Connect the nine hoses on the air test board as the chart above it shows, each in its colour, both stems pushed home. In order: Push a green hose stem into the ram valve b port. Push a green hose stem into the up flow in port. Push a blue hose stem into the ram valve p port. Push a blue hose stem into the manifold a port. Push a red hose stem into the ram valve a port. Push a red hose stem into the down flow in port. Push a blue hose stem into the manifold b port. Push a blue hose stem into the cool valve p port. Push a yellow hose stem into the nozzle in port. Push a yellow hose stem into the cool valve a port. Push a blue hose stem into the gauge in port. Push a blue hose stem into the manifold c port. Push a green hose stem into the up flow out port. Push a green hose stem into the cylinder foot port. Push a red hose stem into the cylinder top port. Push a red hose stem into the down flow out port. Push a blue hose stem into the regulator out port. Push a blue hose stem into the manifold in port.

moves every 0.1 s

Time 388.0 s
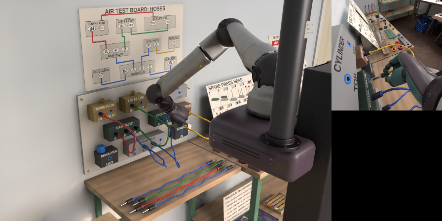C520 R513635594486577562599514505000t504535623i519554625m506545562r490543556l478542551e559537555

hold
hold
R500498502499500500500
R498497504499500499500
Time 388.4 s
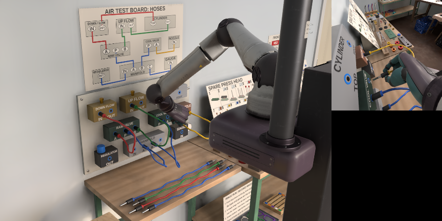C520 R513635594486577562599514505000t504535623i519554625m506545562r490543556l478542551e559537555

R496496507498501499500
R494497508
R494498508
R495499507
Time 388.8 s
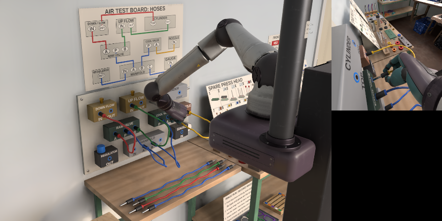C520 R511635597487578561599513504000t503535623i519554625m506545562r490543556l478542551e558537555

R497499504
hold
hold
hold
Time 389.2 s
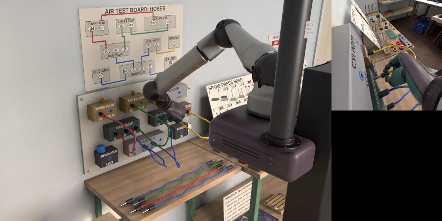C520 R510635598487578561599513504000t504535623i519554625m506545562r490543556l478542551e557537555

hold
hold
Rt507519495
hold
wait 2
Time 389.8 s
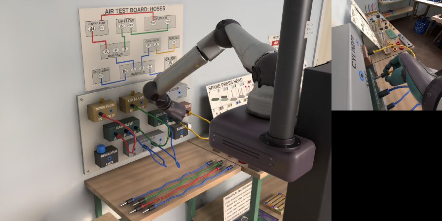C520 R510635598487578561599513504000t503535623i519554625m506545562r490543556l478542551e557537555

hold
hold
hold
R500499500t510528489i503474486m500500501
R499500501t511533485i504469482
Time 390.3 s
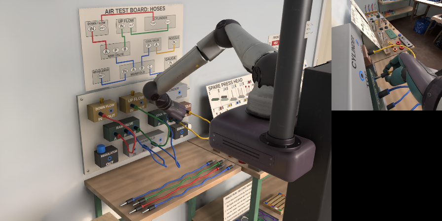C520 R510634598487578561599513504000t502536623i518553624m506545563r490543556l478542551e557537555

R498500503t511535484i504468481
R495500504i505468480
R493499505500499500500t515533485m500500499
R492499504
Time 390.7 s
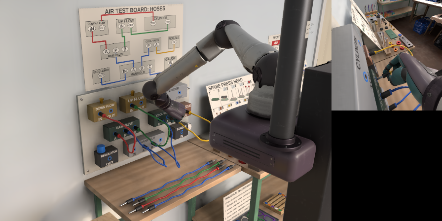C520 R510634600488578561599513503000t497542620i518549623m506545563r490543556l478542551e556538555

R492499503t518528488
hold
hold
Rt520525490
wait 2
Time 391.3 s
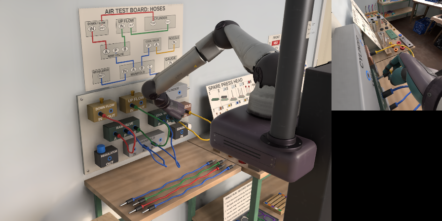C520 R509634600488578561599513503000t497544619i518550624m506545562r490543556l478542551e555538554

R494500500
R493500500t522525490
R492500500
R491499500
hold
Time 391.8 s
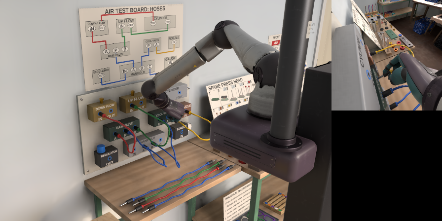C520 R509634600488578561599513503000t497545619i518551624m506545562r490543556l478542551e555538554

Rt522523490i505469480
hold
Rt523523490i505468479
hold
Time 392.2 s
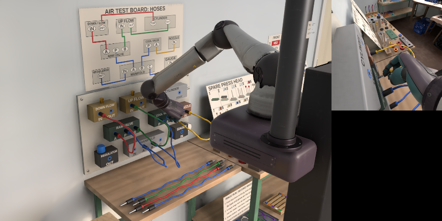C520 R508634600488578561599513503000t498545619i518552624m506545562r490543556l478542551e555538554

hold
R493500500
R491500500t524523490
hold
hold
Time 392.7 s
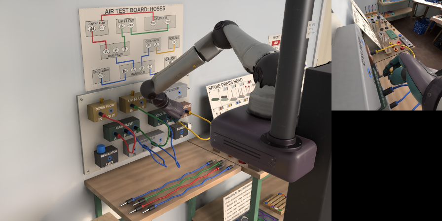C520 R508634600488578561599513503000t498545619i518552625m506545562r490543556l478542551e554538554

Rt525523490i506467478
hold
hold
R493500501
R492500501
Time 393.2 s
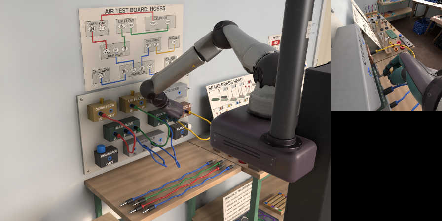C520 R508634600488578561599513503000t498545619i518552625m506545562r490543556l478542551e554539554

Rt526523490
hold
hold
Rt518519493i503473484
Rt507506499i501490496
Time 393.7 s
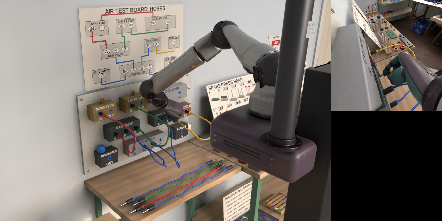C520 R507634600488578561599513503000t499545619i518553625m506545562r490543556l478542551e554539554

Rt500499500i500501500
Rt499496500i499503500
Rt498493500i499504499
Rt507486503i499508499m500499505r500498504l500500503
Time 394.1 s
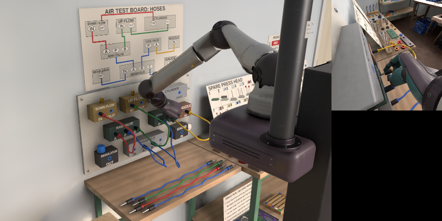C520 R506633601487578561599513504000t498541619i518559625m506545563r490543556l478542551e553538554

Rt512488504i498508500m500498507l500499503
Rt513492504i498508500m500498508r500498507l501498506
R501500498500499500500t509496502i497506500m500500506r500500504l500499503
R502500498500495500500i497503500m500501505r500500502l500500503
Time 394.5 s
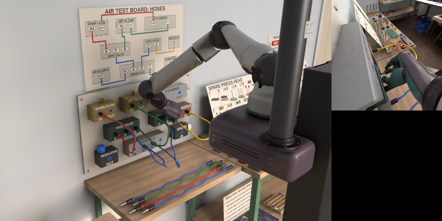C520 R505634600487578561599513505010t512530624i516568625m506543571r490541562l479540556e553539554

R504500497500490500500t503499501m500500502r500500502l500500502e511496502
R506501497499484500500i498499501m500500502
R508501497499480500500i500496500r500500502
R509501497499478500500i501495500r500500502l500500501
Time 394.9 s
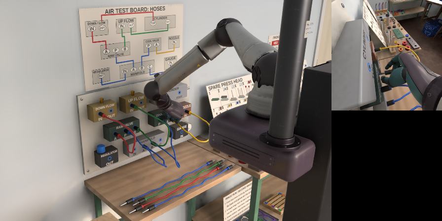C520 R506634600479578558598513518012t515529625i514569626m506543574r490541564l478540558e558536555

R508501497499477500500
R507501497499476500500i500497500
R508502497498476500500l501499501
R508502497498476500500i500499500
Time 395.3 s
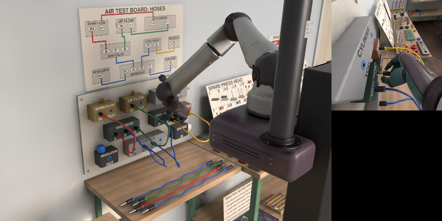C520 R508635599464579549589513544010t515529625i515564626m506543574r490541566l479539559e565532555

R508502496498477500500
R507501497499478500500
R506501497499481500500e523494499
R504501497499487500500e516496499
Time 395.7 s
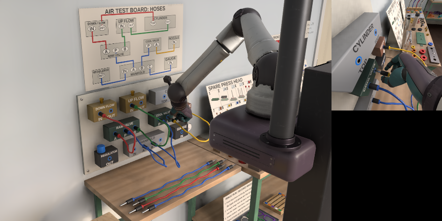C520 R510636598454580538577514563010t515529625i515564626m506543574r490541566l479539560e572528554

R503500498
R501499498500497500500
R501499499
hold
hold
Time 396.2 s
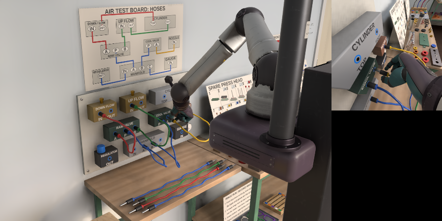C520 R510636597453580536574514566010t515529625i515564626m506543574r490541566l479539560e574527554

Rt500506500i500494500
hold
Rt500506500i500494500
Rt500501500i501494500
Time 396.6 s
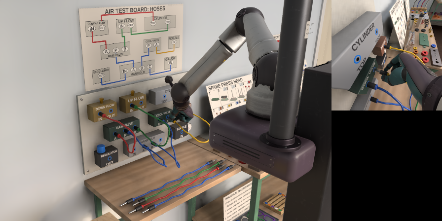C520 R510636597453580536574514566004t515533625i515560626m506543574r490541566l479539560e574527554

Rt502515495i503486495m500500499r500500499l500500499
Rt503529487i505473486m500500497r500500497l500500497
Rt505540479i507464478l501500497
Rt505538480m500500497r500500497
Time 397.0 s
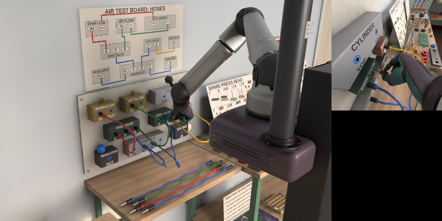C520 R510636597453580536574514566000t515536624i517557625m506543571r490541563l479539557e574527554

Rm500500497r500500497l501501497
Rm500500497
Ri507464479m500500497r500500497
R500498500m500500497r500500497l500500498
R499497501
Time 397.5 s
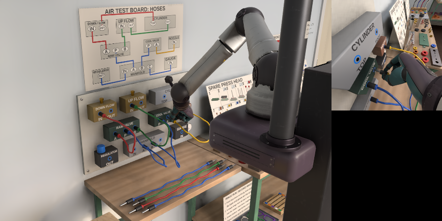C520 R510636597453580536574514566000t515536624i516558625m507544568r490541560l479540554e574527554

R496496503m500500497r500501497l500500498
R493496504
R491496506
R489497508t507536481m500501498r499501499l500501499
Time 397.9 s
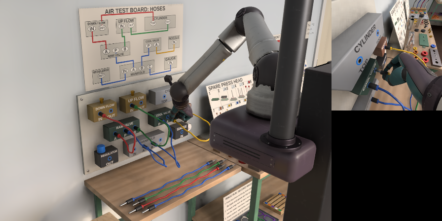C520 R510635598453581536575514565000t513537624i516558625m507544565r491541557l479540552e573527554

R487498511
R486499512
R487504510t506528485i506471482r500501499l500501499
R486505511t507527486i506472483l500501500
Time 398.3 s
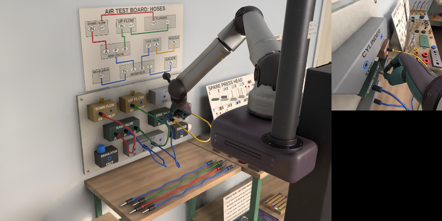C520 R508633601453580537575514565000t512542622i517552624m507545563r490542556l478541551e572527554

Rt506522490i504478488r500501500
Rt507517493i503483492m500500501r500500501l500500501
Rt505494503i498506504m500499511r500498510l501497509
Ri498506504
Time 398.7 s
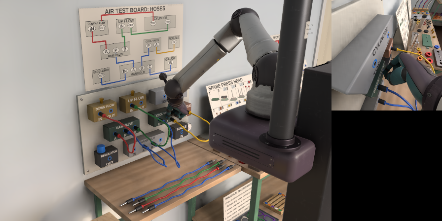C520 R504634603453580536574514566000t509541622i518546622m507544566r490542558l478541553e570528554

Ri499505503
Rt505513497i500497498m499500502r500500502l500500501
Rt506528489i503484490m500500497r500500497l500500498
R501502500t508539480i506473481l501500497
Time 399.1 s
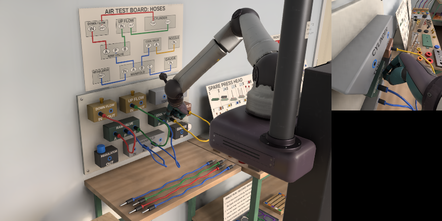C520 R504634603453580536574514566000t510540624i518545622m506543573r490541565l479539559e570528554

Ri506474482m500500497r500500497
Rm500500497r500500497l501501497
Rt510526485i502490493m500500497
Rm500500497r500500497l500500498
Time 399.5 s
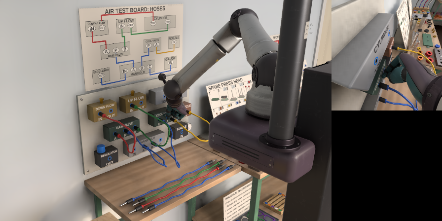C520 R503635602452580536574514566000t510550620i521532615m506544569r490541561l479539555e570528554

Rm500500497r500500497l500500498
Ri503489492m500500497l500500498
Rt509522488i502492494m500500498
Rt507507496i499505502m500500502r500500502l500500502
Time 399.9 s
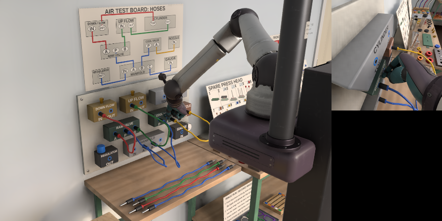C520 R503634602452580536574514566000t510550620i520533616m506544566r490540558l479539553e570528554

Rt505488504i496524507r499501505l500500505
Rt504480505i496531508m500500507r500500506
Rm500500506l500500503
Ri498524508m500500505r500499503l500500502
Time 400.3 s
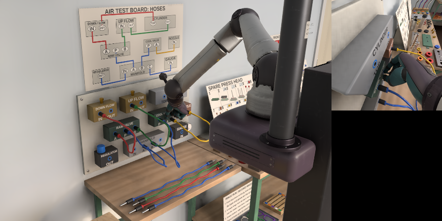C520 R504634603452580536574514566000t512533624i518551620m506544573r490540564l478539558e570528554

Ri498517505r500500502
Ri498518506
Rt501499500i497520506
Ri496522506
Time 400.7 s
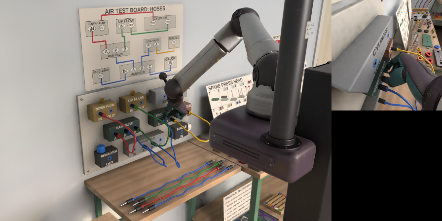C520 R504634602452580536574514566004t514530625i518553621m506544574r490540566l478539559e570528554

Ri495524506
R505505500i494526506
R506506498t501500500i494527506
R509507497i494527505
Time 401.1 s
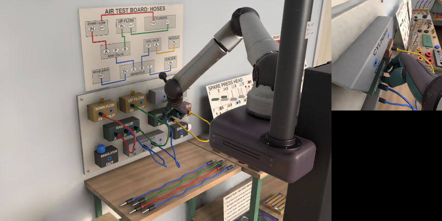C520 R504633602452580537574514566005t514529625i517555623m506544574r490540566l478539559e570527554

R511508495i494528505
R512509495i493529504
R512509494i493531504
R513510495i493533502
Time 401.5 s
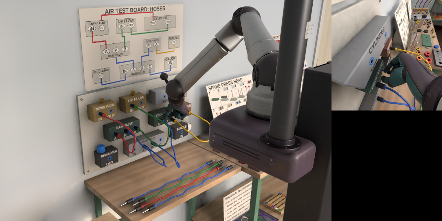C520 R505633600452579537573514566005t515529625i516555625m506544574r490540566l478539559e571527554

R513510495i493535502
R515511495i493537501
R516511493i492538501
R518511492i492539501
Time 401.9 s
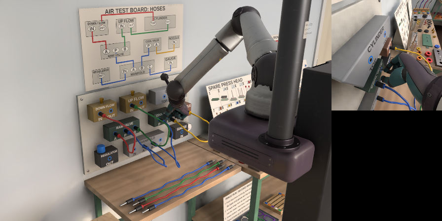C520 R505633600451579537573514567006t515529625i517556624m506544574r490540566l478539559e572527554

R520512491
R521512490
R522512490
hold
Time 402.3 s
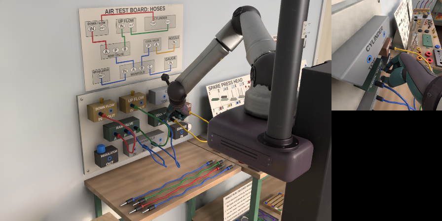C520 R506633599450578538572513568007t515529625i518559625m506544574r490540566l478539559e572526554

Ri489536500
Ri491522499
Ri502482500
Ri503473500
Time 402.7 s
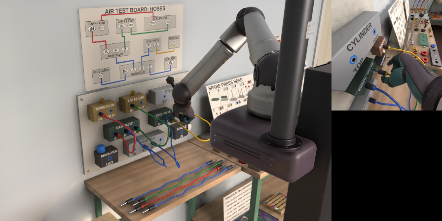C520 R511636597453580536574514566018t515529625i513582627m506544574r490540566l478539559e574527554

Ri503477499
Ri502488499
hold
hold
R500500499
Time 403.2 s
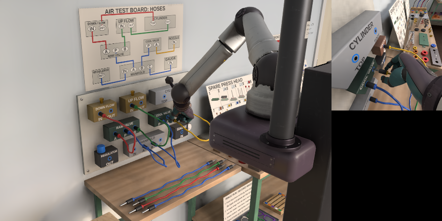C520 R510636597453580536574514566010t515529625i515564626m506544574r490540566l478539559e574527554

R500500499
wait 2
Rt500505500i500494500
hold
Rt500506500i501493500
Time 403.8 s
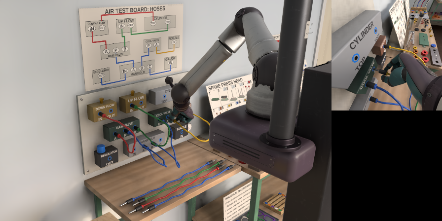C520 R510637597453580536574514566006t515531625i515562626m506544574r490540566l478539559e573527554

Ri501498500
Rt501513496i503485495m500500499r500500499
Rt503527488i505472486m500500497r500500497l501500497
Rt505538480i508462477
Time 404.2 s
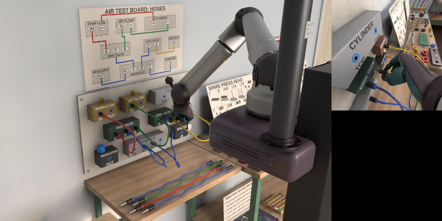C520 R510637597453580536574514566001t516535624i516558626m506544572r490540564l479539558e573527554

Ri507463478m500500497r500500497
Rm500500497r500500497l501500498
Rm500500497l500500498
Rm500500497r500500497l500500498
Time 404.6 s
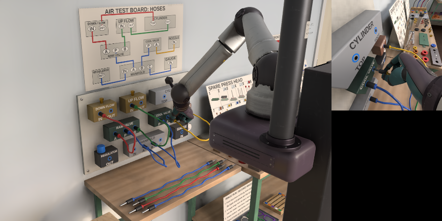C520 R510637597453580536574514566000t516536624i516558626m507544569r490540561l479539555e573527554

R501498499i508463478m500500497r500500497l500500498
R500496500e503500500
R499495500m500500497r500501497l500501498
R497494502
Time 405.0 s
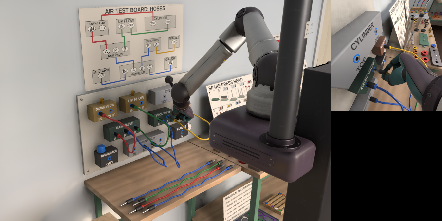C520 R510636597453580536574514566000t515536624i516558626m507544566r490540558l479540553e574527554

R495494503
R492495506m500501498r499501499l500501499
R490496508
R489497510
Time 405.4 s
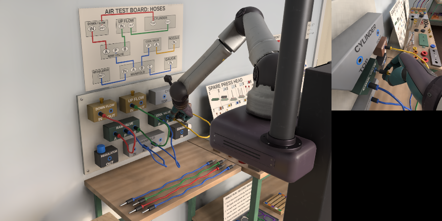C520 R509635598453581536575514565001t514536624i516559626m507545563r490542556l478541551e573527554

R487497511r500502499l500501499
R487497511
R488497511
R487497512
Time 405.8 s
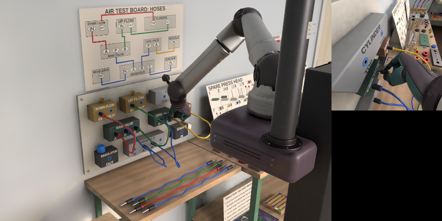C520 R508635600454581536575514565000t510537623i516560626m507545563r490543556l478542551e572528554

hold
hold
hold
R495497502
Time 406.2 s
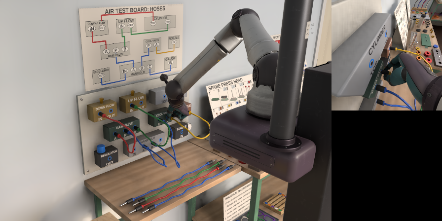C520 R505635602453581536575514565000t509537623i516559626m507545563r490543556l478542551e570528554

hold
Rt510535482
hold
R495497502
R495497503
R494497503
R494497504
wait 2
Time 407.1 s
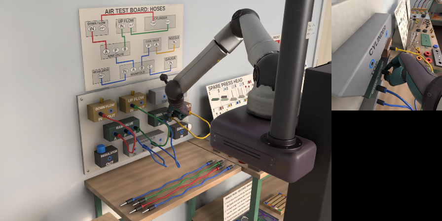C520 R505635602453581536575514565000t508537623i516559626m507545563r490543556l478542551e570529554

hold
R495497502t506520492i504477490
R496497501t500502500i500498500
R497497500t500498500i499502500
R499495498t501496500i497503500
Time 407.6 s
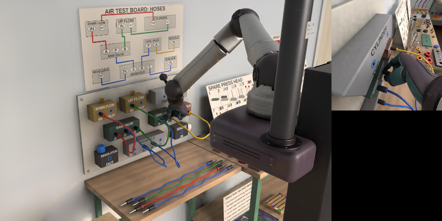C520 R505635603453580536575514565003t507535623i516562627m507545563r490543556l478542551e570528554

R505491494t503493500i498505499m500500502r500499502l500499501
R510484490t505493501i499504499m500498504r500498504l500498504
R517479485500498499500t505496501i499502498m500497506r500496505l501497504
R523479480498496498500t504499501i500499500m500500505r500498506l501499505e521474491
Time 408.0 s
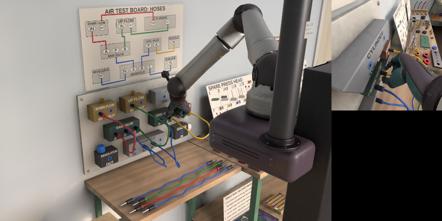C520 R507630600453580536574514566011t513529624i515566625m507543568r490540560l478539554e572524553

R528483476496492495500i500498500m500500504r500500504e526474490
R533490473493487492500r500501503l500500502e527473488
R535497472491483489500t501500500m499500502r500500502l500500502e525474487
R536502471490481487500m499500502r500500502
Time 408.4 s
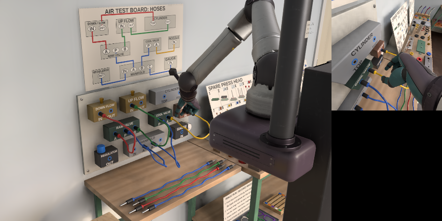C520 R516628593455585527567513573010t514529624i515565625m507543571r490541564l478539557e580516550

R536506471491480486500m500500502r500500502l500500502
R536508471491480486500m500500502
R535510471492480485500m500500502l501500501
R535511472492480485500m500501502e507485490
